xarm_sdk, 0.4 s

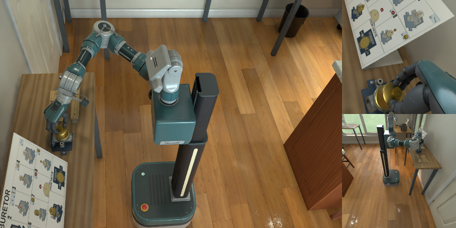R 502 6 982, 0 1 -100, 71 70 1, 26, tips 15 26 125, 24 67 125, 6 67 125, -10 40 65, -21 39 60. Base. Camera 217 815 2193, -13 -58 -81, -99 9 9
arm.set_servo_cartesian([501.7, 6.4, 981.6, 179.6, -0.2, 134.4])
arm.set_gripper_position(229)
arm.move_thumb(14.9, 26.4, 124.6)
arm.move_index(23.9, 67.2, 125.5)
arm.move_middle(5.9, 67.4, 124.9)
arm.move_ring(-9.8, 39.6, 65.4)
arm.move_little(-21.5, 38.9, 59.6)
base.move(0.0, 0.0, 0.0)

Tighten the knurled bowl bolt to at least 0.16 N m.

arm.set_servo_cartesian([504.4, 7.2, 982.0, 179.0, 0.0, 178.3])
arm.move_thumb(15.2, 27.1, 124.6)
arm.move_index(23.8, 66.6, 125.4)
arm.move_middle(5.8, 66.7, 124.9)
arm.move_ring(-9.8, 40.3, 65.8)
arm.move_little(-21.2, 38.9, 59.6)
base.move(0.0, 0.1, 0.0)
